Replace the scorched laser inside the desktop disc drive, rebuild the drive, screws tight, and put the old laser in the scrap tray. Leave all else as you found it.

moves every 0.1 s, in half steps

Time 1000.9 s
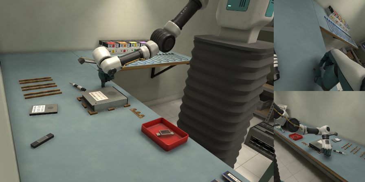C523 R465602499507600505499495600003t518534606i518560607m506543574r490540566l479539559e536534497

hold
R500494500500472502500
R498492502498442504500
R500494502498430504500
R498492502498430504500
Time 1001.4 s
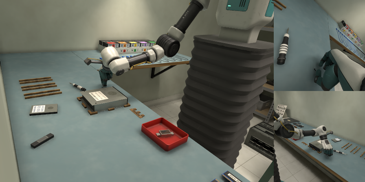C523 R464602500503600506461496592003t518534606i518560607m506543574r490540566l479539559e545541505

R498492502500430504500
R498494502499430506500
R498494502497430506500
R498494502498430504500
R498494502496428502500
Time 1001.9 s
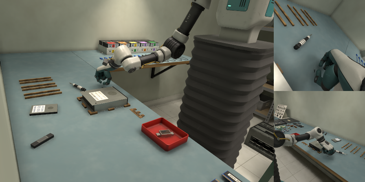C523 R463601500496600504413495550003t518534606i518560607m506543574r490540566l479539559e557546523

R498496500496430502500
R500496498496430502500
R500498498496430500500
R498498500494430499500
R498498500494430499500
